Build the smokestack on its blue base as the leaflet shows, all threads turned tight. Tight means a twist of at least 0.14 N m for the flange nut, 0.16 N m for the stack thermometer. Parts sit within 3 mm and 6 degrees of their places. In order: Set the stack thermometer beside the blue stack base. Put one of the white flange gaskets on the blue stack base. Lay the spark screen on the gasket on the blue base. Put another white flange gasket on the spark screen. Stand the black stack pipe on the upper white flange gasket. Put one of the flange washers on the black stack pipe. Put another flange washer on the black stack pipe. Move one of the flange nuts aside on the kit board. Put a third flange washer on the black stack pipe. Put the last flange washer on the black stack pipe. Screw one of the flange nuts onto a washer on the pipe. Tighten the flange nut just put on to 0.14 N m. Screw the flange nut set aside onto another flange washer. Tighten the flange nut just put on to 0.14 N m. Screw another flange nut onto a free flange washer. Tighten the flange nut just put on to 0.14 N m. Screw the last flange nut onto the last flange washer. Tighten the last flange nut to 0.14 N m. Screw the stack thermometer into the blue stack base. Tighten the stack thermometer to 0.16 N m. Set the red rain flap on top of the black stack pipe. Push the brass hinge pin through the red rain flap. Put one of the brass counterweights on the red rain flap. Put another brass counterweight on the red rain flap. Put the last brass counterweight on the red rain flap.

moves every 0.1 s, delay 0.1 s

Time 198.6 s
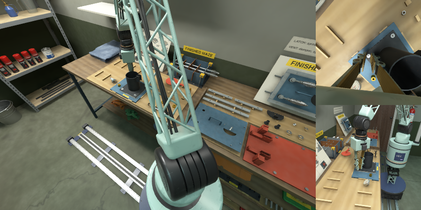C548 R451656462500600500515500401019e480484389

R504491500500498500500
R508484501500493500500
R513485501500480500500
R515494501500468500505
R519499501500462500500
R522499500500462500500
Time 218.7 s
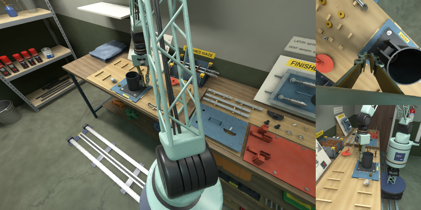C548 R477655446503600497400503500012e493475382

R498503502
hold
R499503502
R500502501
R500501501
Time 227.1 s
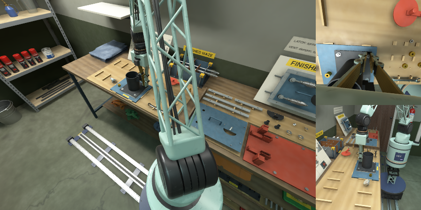C548 R477655446504600496569494428012e493475383

R500502501502542498500
R500502501502542498500
R500502501502542498500
R500502501502542498500
R500502501502542498500
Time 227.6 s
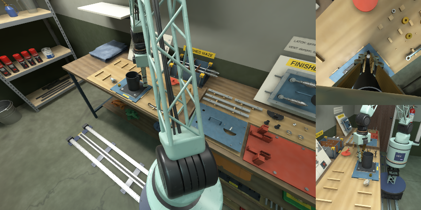C548 R477655446503600496500496400012e493475383

R500502501502542498500
R500502501502542498500
R500502501502542498500
R500502501502542498500
R500502501502537498500
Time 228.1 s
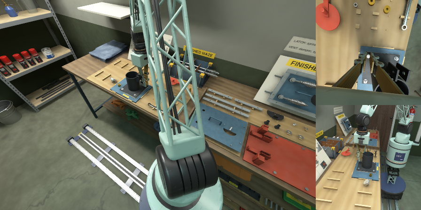C548 R477655446503600495432499427012e493476383

R500502501502522498500
R500502501501508499500
hold
hold
R500500500
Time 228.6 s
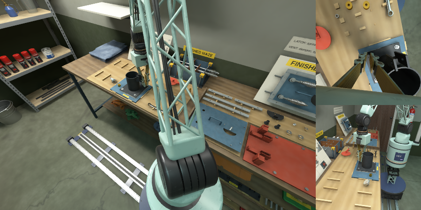C548 R477655446504600496414501448012e493476383

hold
hold
hold
R500500500500500500510
R500500500500500500507
hold
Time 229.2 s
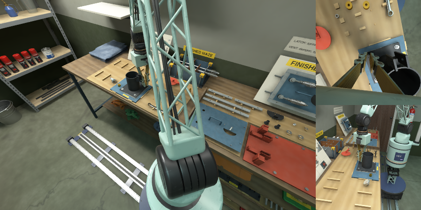C548 R477655446504600496414501448013e493475383

hold
hold
R500501500
R500501500500497500500
R501501500499483501500
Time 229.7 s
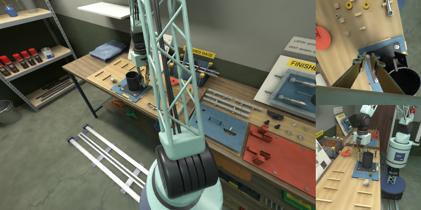C548 R477656446504600496415501448019e493476383

R500500500499467502500
R500500500499459502500
R500500499499458502500
R500500500498458502500
R500500500498458501500
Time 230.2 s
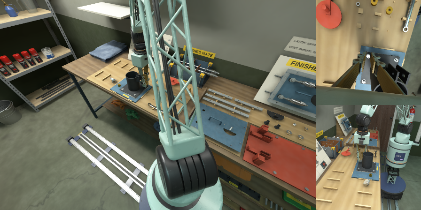C548 R477656446503600496454498411019e493475383

R500500500499458501500
R500500500499458502500
R500500501498458502500
R500500501498458502500
R500500500498458502500
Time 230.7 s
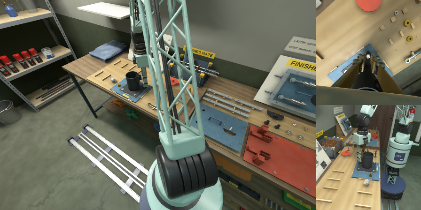C548 R477656446504600496536495407019e493476383

R501500499499457502500
R500501500499458502500
R500500500499458502500
R500500500498458502500
R500500500498458501500
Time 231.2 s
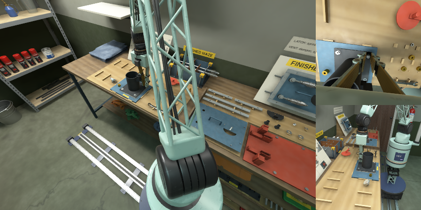C548 R478656446503600496588495452019e493476383

R499500500499458501500
R499500500499458502500
R500500500498458502500
R501501500498458502500
R500500499499457502500
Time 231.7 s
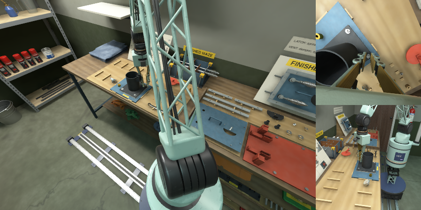C548 R477656446503600495594498534019e493476383

R500499499499457502500
R500500500499458502500
R500500501499458501500
R500500500499458501500
R499500500498458502500
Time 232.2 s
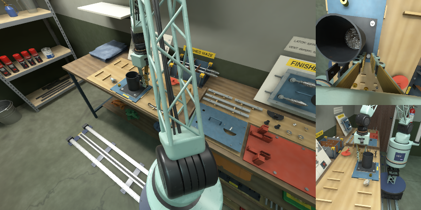C548 R477656446504600496543502590019e493476383

R500500500498458502500
R501500501499458502500
R500500500499458502500
R500500500498458502500
R500500500498458502500
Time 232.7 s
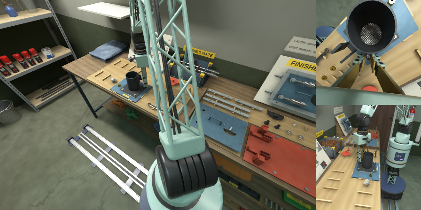C548 R477656446503600496467505594019e493476383

R500500500499458502500
R500500500499458502500
R500500500499463501500
R500500500499478501500
hold
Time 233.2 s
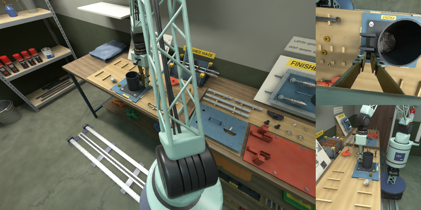C548 R477656446504600496413505550019e493476383

R500500500500500500500
R500500500500501500481
hold
hold
hold
